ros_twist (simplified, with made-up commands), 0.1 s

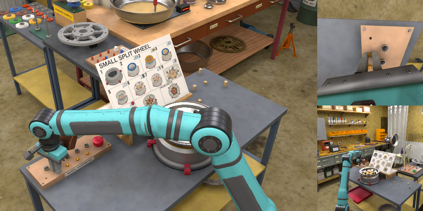R 574 649 14, 0 0 -100, 85 52 0, 13. Base. Camera -378 736 986, 70 -38 -60, -46 -89 2

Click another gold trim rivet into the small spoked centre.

twist: {linear: {x: -0.001, y: 0.000, z: 0.128}, angular: {x: 0.00, y: 0.00, z: 0.00}}
gripper: {position: 0.009}
cmd_vel: {linear: {x: 0.000, y: 0.000}, angular: {z: 0.00}}
